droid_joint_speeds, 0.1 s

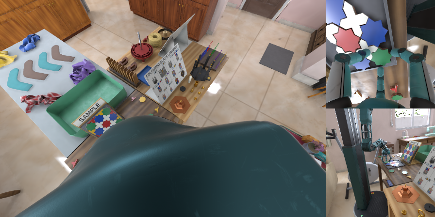R joints -80 -18 113 -40 -97 -89, 181 173 36, 0 0 -100, -97 26 0, 57, tips 0 -37 152, 32 18 152, -32 19 153. Torso joints 739. Base. Camera 84 -24 850, 37 -16 -91, -40 -92 0

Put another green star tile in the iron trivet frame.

[0.16, 0.03, 0.13, 0.00, -0.25, -0.09, 0.61, 0.000, 0.000, 0.000, 0.000, 0.000, 0.000, 0.000, 0.000, 0.000, 0.000, 0.000, 0.000, 0.00]
